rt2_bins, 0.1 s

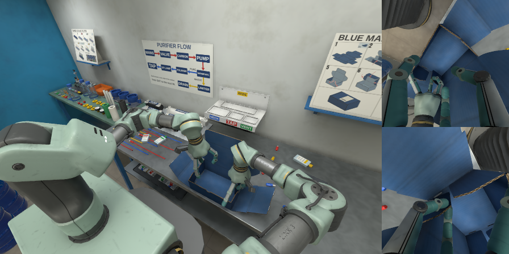R 509 -113 59, 2 1 -100, -40 91 -1, 71, tips 0 -1 143, 101 60 122, -7 10 138. L 466 41 180, 15 -13 -98, 39 92 -7, 70, tips 0 22 146, 57 -33 151, -36 -21 147. Base. Camera 22 -253 784, 63 50 -59, 57 -82 -8

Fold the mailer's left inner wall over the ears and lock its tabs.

0 128 128 128 128 128 128 154 128 128 128 128 128 128 128 128 128 128 128 128 128 128 128 149 128 128 128 124 130 128 128 128 128 128 128 128
